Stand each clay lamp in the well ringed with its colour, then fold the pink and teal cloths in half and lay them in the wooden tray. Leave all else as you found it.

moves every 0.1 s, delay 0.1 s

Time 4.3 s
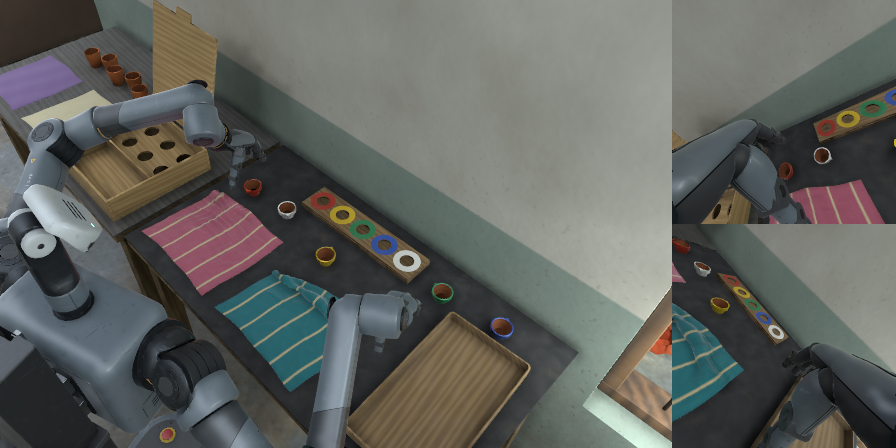C547 R528750411501600500546500589096t517487622i529606624m506607625r482607621e482742317 L443725510500600500455500411096t517513622i529394623m506393625r482393621e344693493

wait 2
R500501500e498497499 L500501500e499498501
Re496494498 Le499495501
Re495491497 Le499492501
Re494489497 Le498491501
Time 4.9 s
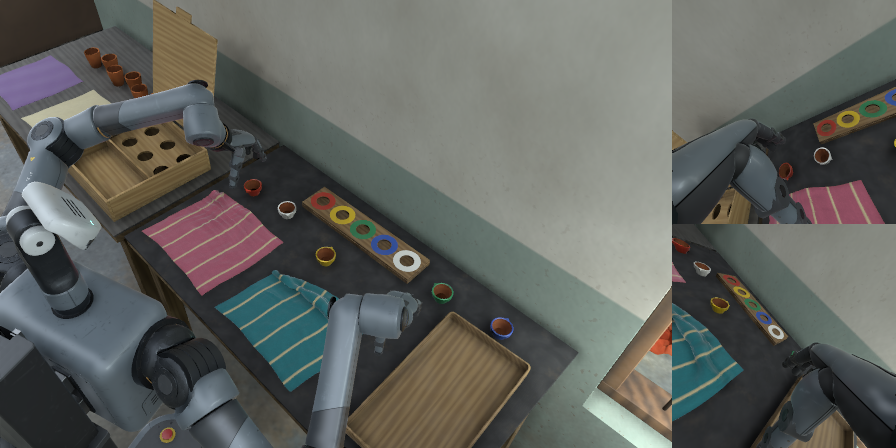C547 R528750411501600500546500589096t517487622i529606624m506607625r482607621e482741317 L444726510500600500455500411096t517513622i529394623m506393625r482393621e344692494

Re493487496 Le498489502
Re492485496 Le498489502
R499500500e493486497 Le498489502
Re494487497 Le499489501
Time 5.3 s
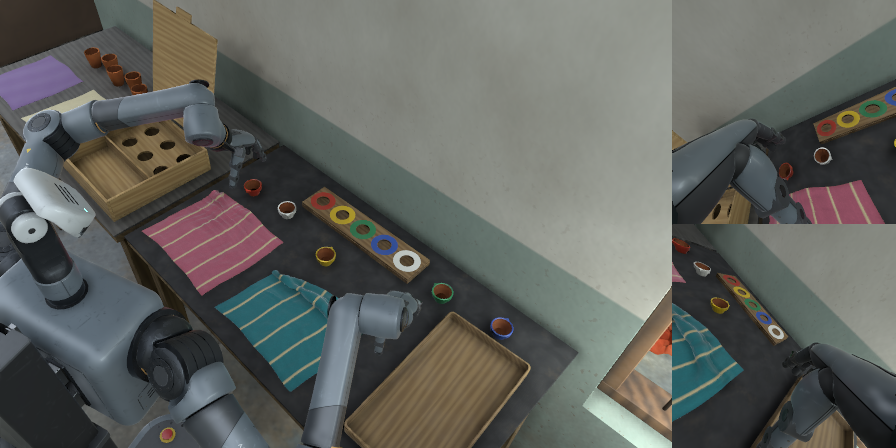C547 R528750411501600500546500589096t517487622i529606623m506607625r482607621e479735315 L443726510500600500455500411096t517513622i529394623m506393625r482393621e343688494

Re495488497 L500500500e499491501
Re495490498 L500499500e499492501
R500499500 Le499495501
hold
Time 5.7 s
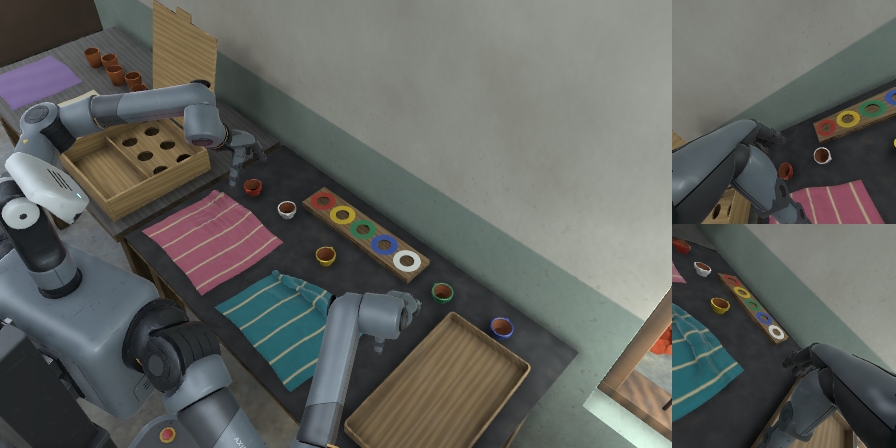C547 R528750411501600500546500589096t517487622i529606623m506607625r482607621e476730314 L443725510500600500455500411096t517513622i529394623m506393625r482393621e343683495

hold
hold
hold
R504500501500502500500 L493499503
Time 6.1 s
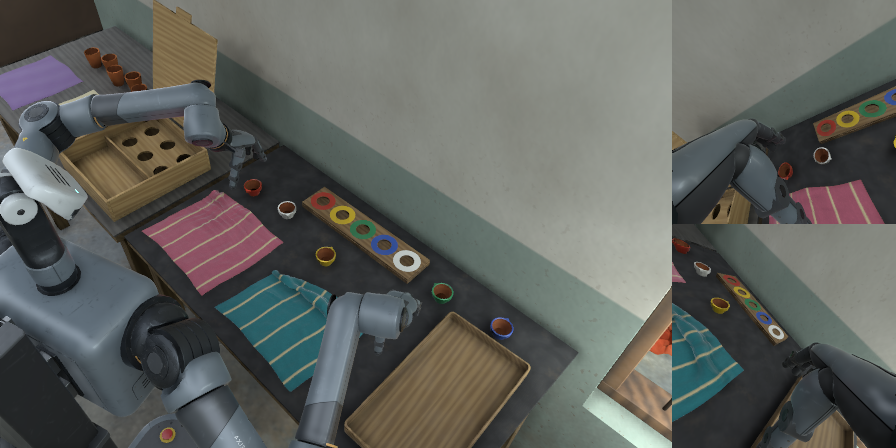C547 R528750411501600500546500589096t517487622i529606623m506607625r482607621e476729314 L444726510500600500455500411096t517513622i529394623m506393625r482393621e343683495

R509501502500505500500m500499500 L485499507
R515502504500508500500 L475500512
R521502506500511500500t500501501i500498501m500498500r500498500 L466500516
R528503507500515500500t500505501i500497501m500499500 L457500520
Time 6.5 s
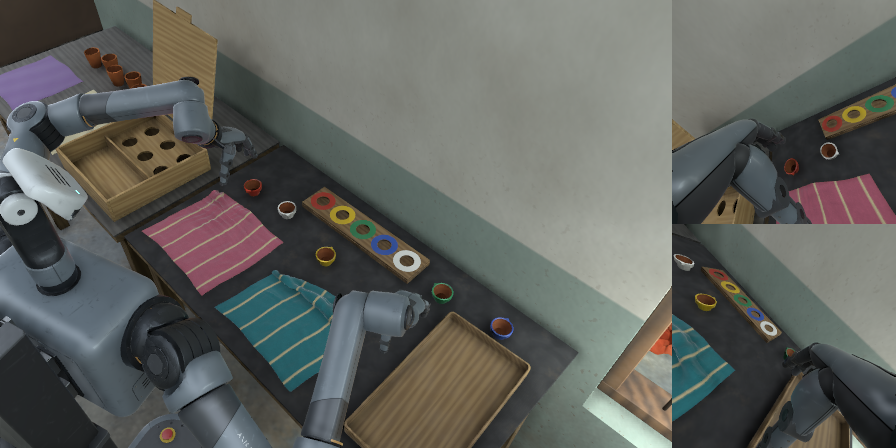C547 R533750412500600500554500584096t517487622i529606624m506606625r482607621e478729316 L435726514500600500455500411096t517513622i529394623m506393625r482393621e336683495

R532503508500517499500t500502501i500498501m500498500 L452499522
R533504508500518499500t500502501r500499500 L451500523
R534504508500518499500t500501501i500498501m500497500r500498500 L451500523
R535505509500518499500t500504501m500499500r500498500 L455500521
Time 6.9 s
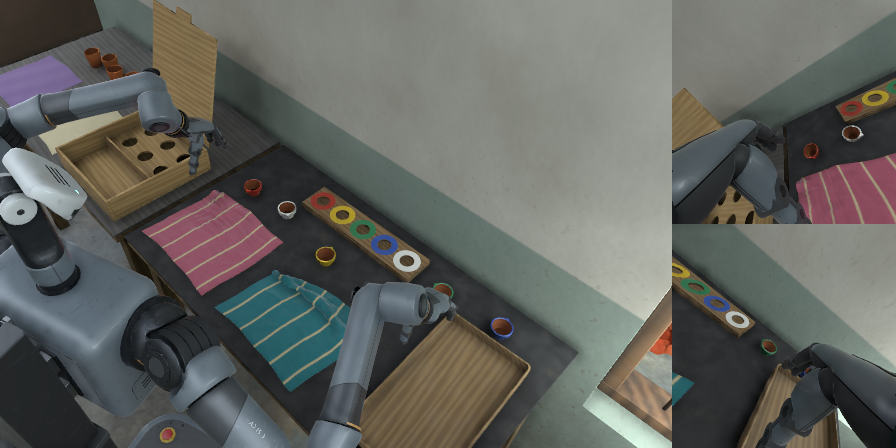C547 R547752416500600500574500567096t517491623i529603625m506604625r482604621e485728322 L415725523500600500455500411096t517513622i529394623m506393625r482393621e317683491

R535505509500518499500t500509502i500496501m500498500r500497500 L462500518
R535504508500518500500t500503501i500499500m500499500e518492521 L473500513
R535504508500518500500t500499500i500499500m500497500r500498500 L483500508
R535505508500518499500t499500500m500499500r500498500 L492500504
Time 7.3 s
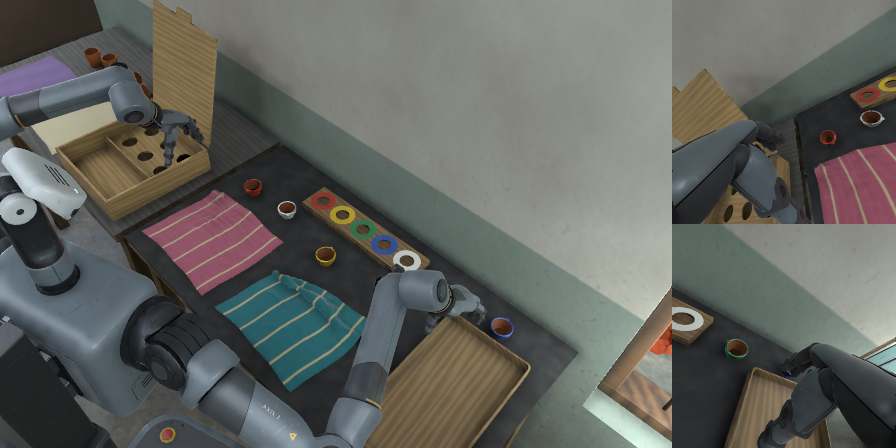C547 R563754419500600500589500545088t517496624i528600625m506602624r483601621e493725331 L400725530500600500455500411096t517513622i529394623m506393625r482393621e303682484

R534505509500518499500t500508501i500497501m500498500r500497500
R534504509500518499500t500501500i500499500
R535504509500518499500t500508501i500495501m500496500r500497500
R534504509500518499500t500496499i500501499m500498500
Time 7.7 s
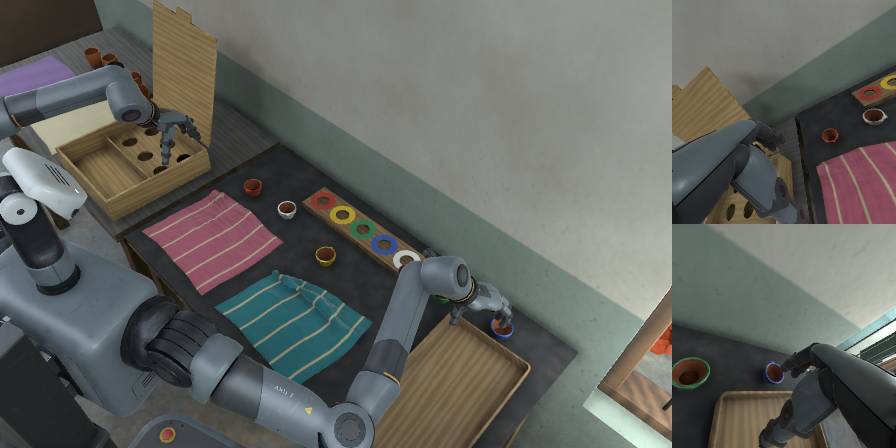C547 R578756423500600500598500518083t517499625i528598626m506600624r483598621e501724343 L399725531500600500455500411096t517513622i529394623m506393625r482393621e302682483

R533505509500518499500t500499499i500499499m500496500r500497500
R530507509500516499500i500499499
R526510508500514500500t500504500i500498500m500497500r500498500
R520512505500510500500t501518501i499491501m500493500
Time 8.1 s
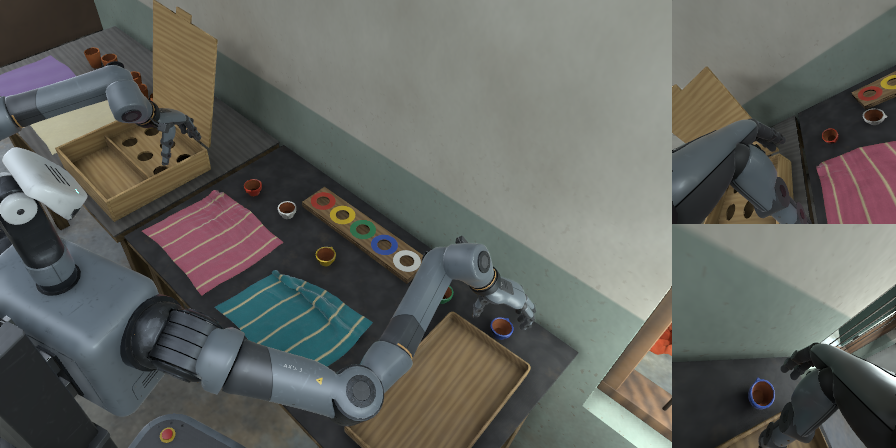C547 R592759426500600500600500492081t517499624i528596625m506596624r483595621e505724360 L399725531500600500455500411096t517513622i529394623m506393625r482393621e302682483

R513513503500507499500t500501500i500499500m500499500
R506512502t500509500i500493500m500496500
R502509501501501500500t500490498i500504499m500503500
R500505500t500492499m500502500
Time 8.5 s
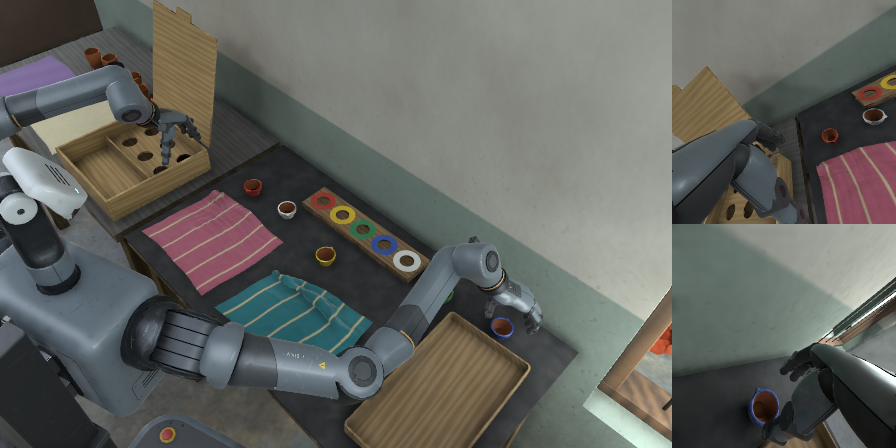C547 R597764428500600500599500484066t517508625i527590625m506592624r483595621e506724370 L399725531500600500455500411096t517513622i529394623m506393625r482393621e302682483

hold
hold
hold
R500505500t500502500i500497500m500497500r500497500
R499511500t500504500i499495500m500495500r500495500
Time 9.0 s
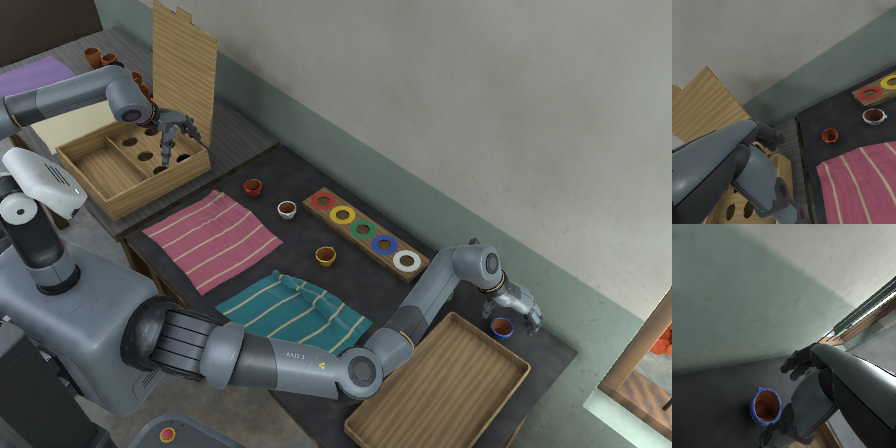C547 R597765428500600500599500483079t517499624i528594625m506594624r483595621e505725370 L399725531500600500455500411096t517513622i529394623m506393625r482393621e302682483

R499518500t500504500i499495500m500495500r500495500
R500521500t500504500i500496500r500496500
R500518500t500501500i500498500m500499500r500498500
R499513500t500506500i500496500m500498500
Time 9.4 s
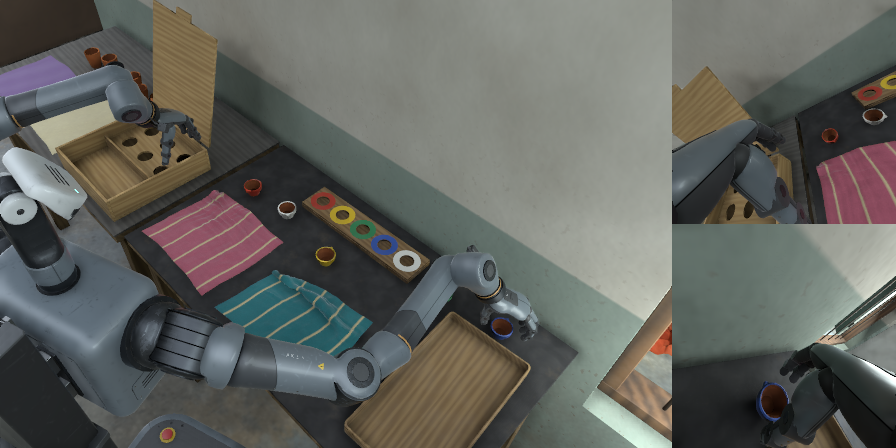C547 R597772428500600500599500483070t517503624i527589625m506589624r484589621e504728371 L399725531500600500455500411096t517513622i529394623m506393625r482393621e302682483

R499507500t500499500i500499500m500499500
Rt500504500i500498500m500498500
Rt500499500i500502500m500501500
Rt500501500i500497500m500497500r500497500
Rt500506500i499491500m500492500r501492500
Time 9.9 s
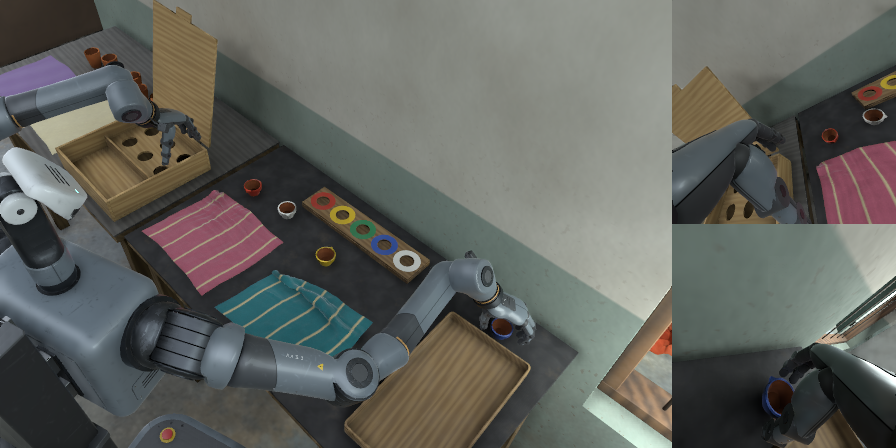C547 R597776428500600500599500483065t517506624i527587625m506588625r484588621e504729371 L399725531500600500455500411096t517513622i529394623m506393625r482393621e302682483

Rt500511500i499488500m500488500r501488500
Rt500510500i499488500m500488500r501488500
Rt500510500i500495500m500493500r501490500
Rt500498500i500499500m500500499r500495500
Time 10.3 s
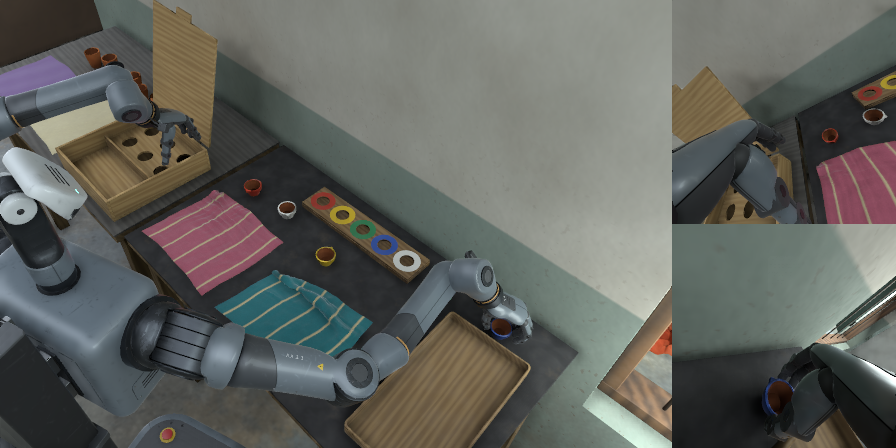C547 R597775428500600500599500483046t517513624i526576625m506576625r485575621e504729371 L399725531500600500455500411096t517513622i529394623m506393625r482393621e302682483

Rt500503499i500498499m500500499r500497500
Rt501507499i500495499m500499499
Rt501511499i500494499m500498500
hold
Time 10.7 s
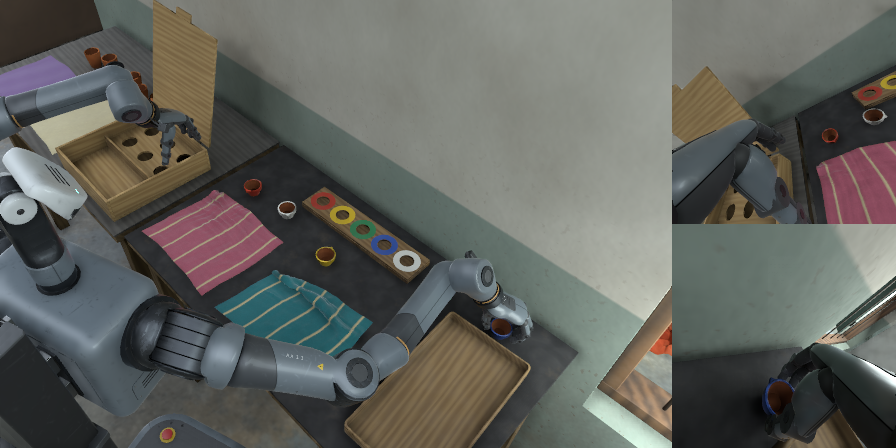C547 R597775428500600500599500483046t517514624i526576624m506576624r485571621e504729371 L399725531500600500455500411096t517513622i529394623m506393625r482393621e302682483

Rt501511499i499493499m500496500r500498500
Rm500495500
Ri499492499
R500499500m500496499
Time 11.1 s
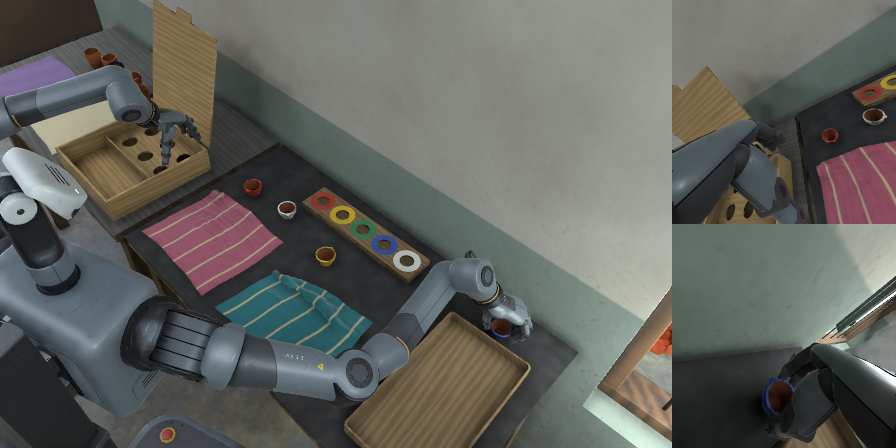C547 R597775428500600500599500483045t517514624i526576624m506576625r485569621e504729371 L399725531500600500455500411096t517513622i529394623m506393625r482393621e302682483

R500494500
R500488500e503493496
R498480502500499500500
R496473504500498500500
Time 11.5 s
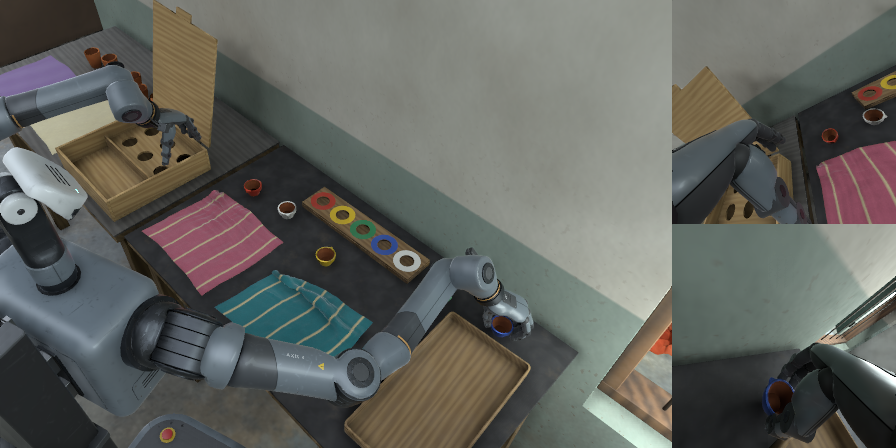C547 R597772428500600500599500484045t517514624i526575625m506575625r485569621e504727370 L399726531500600500455500411096t517513622i529394623m506393625r482393621e302682483

R489473511500495500500
R482477518500492500500
R473486526500488500500
R467493533500485501500
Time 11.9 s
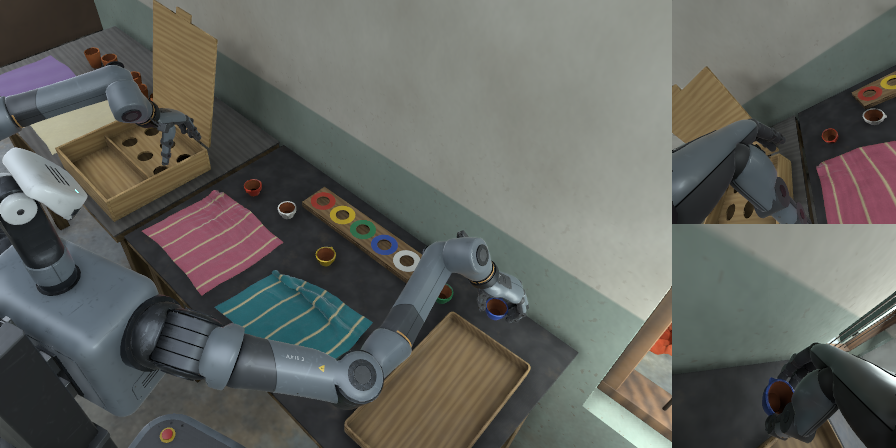C547 R591761434500600500600500493045t517514624i526575625m506575625r485569621e506725368 L399725531500600500455500411096t517513622i529394623m506393625r482393621e302682483

R463498537500483501500
R461499539500482500500
R461500540500482500500e499503505
R461499539500482501500
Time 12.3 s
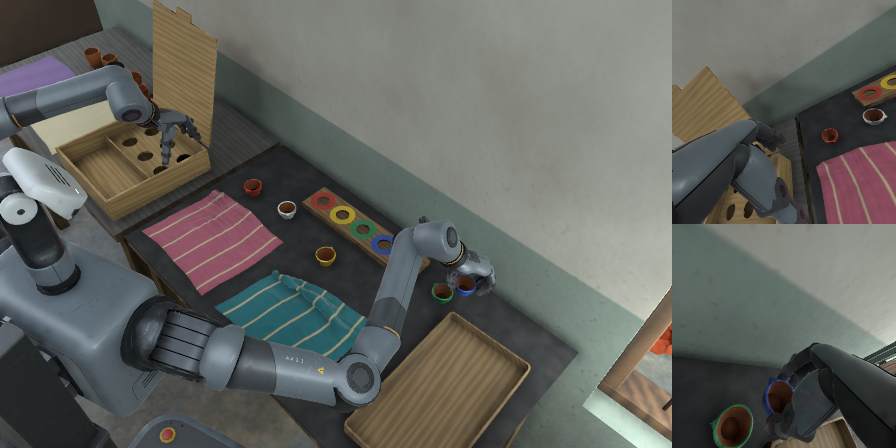C547 R575760451500600500598500519045t517514624i526575625m506575625r485569621e504727368 L399725531500600500455500411096t517513622i529394623m506393625r482393621e302682483

R461499539500481501500
R461500539500482501500
R461499540500482500500
R461499539501482500500
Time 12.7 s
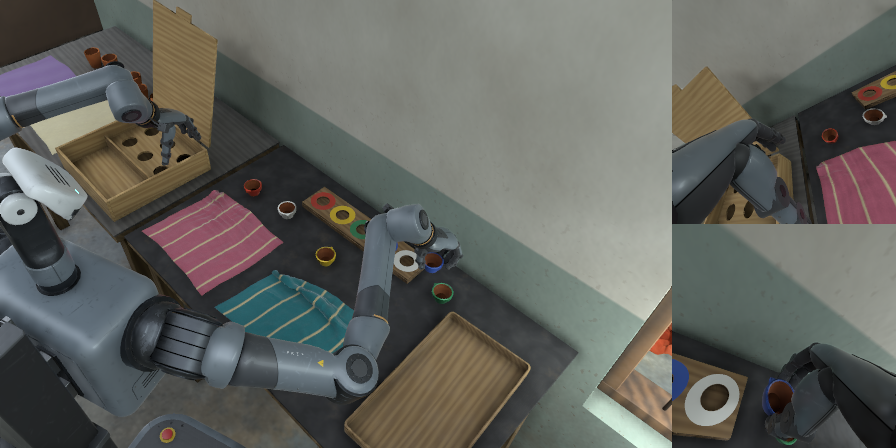C547 R557760469500600499589501546045t517514624i526575625m506575625r485569621e504729373 L399725531500600500455500411096t517513622i529394623m506393625r482393621e302682483

R461499539501482501500
R462499538500482501500
R465503535500484500500e497500519
R471507529501487500500
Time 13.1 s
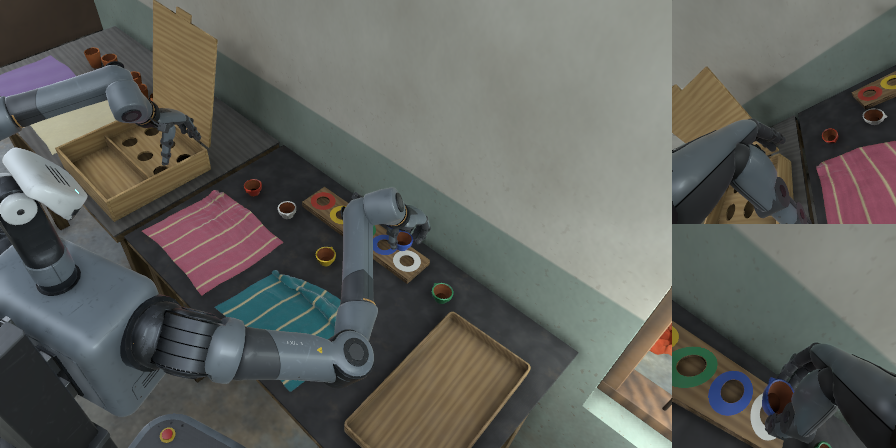C547 R541760486500600499573501568045t517514624i526575625m506575625r485569621e502731382 L399725531500600500455500411096t517513622i529394623m506393625r482393621e302682483

R479511521501490500500
R487513513500494500500
R494513505500497501500
R498509501
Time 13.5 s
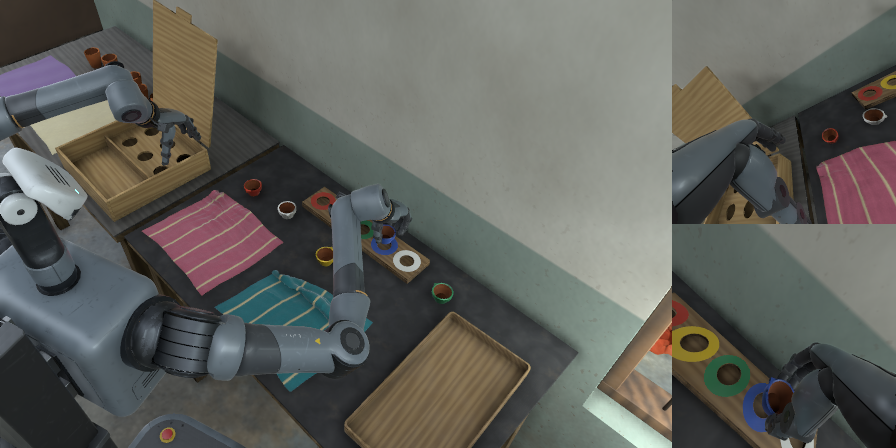C547 R533765494500600499564501577045t517514624i526575625m506575625r485569621e500732387 L398725531500600500455500411096t517513622i529394623m506393625r482393621e302682483

R500505500
R500502499
hold
hold
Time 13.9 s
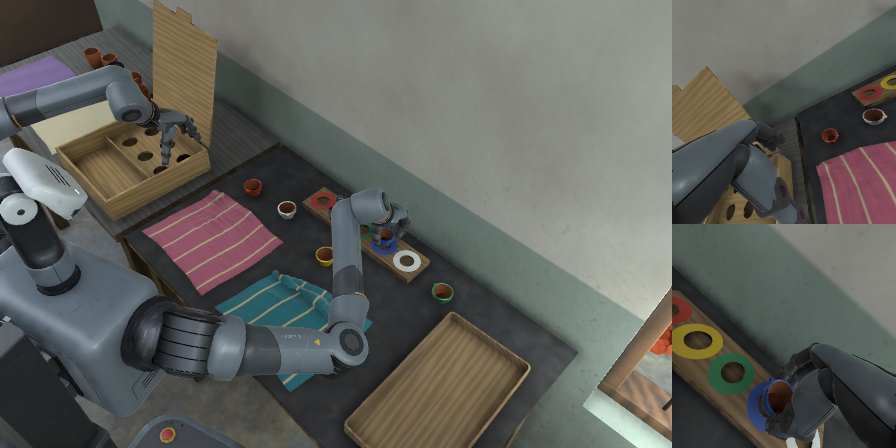C547 R532767494499600500563501577045t517514624i526575625m506575625r485569621e500733387 L399725531500600500455500411096t517513622i529394623m506393625r482393621e302682483

hold
R501502501
R502504502
R501505502
R500505501
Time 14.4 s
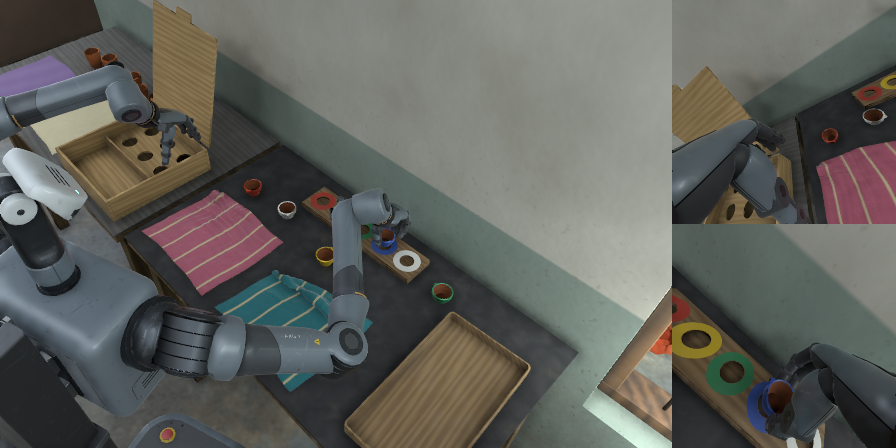C547 R533768495499600499564501577045t517514624i526575625m506575625r485569621e500733388 L399725531500600500455500411096t517513622i529394623m506393625r482393621e302682483

R500505500
R500505499
R500506499
R500506500
